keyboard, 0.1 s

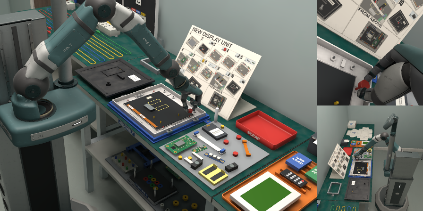R 170 842 1327, 0 100 0, 94 0 35, 7, tips 15 31 124, 16 61 126, 6 44 68. Base. Camera 900, 2 53 85, 100 -4 0

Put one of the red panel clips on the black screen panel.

> f1 x7
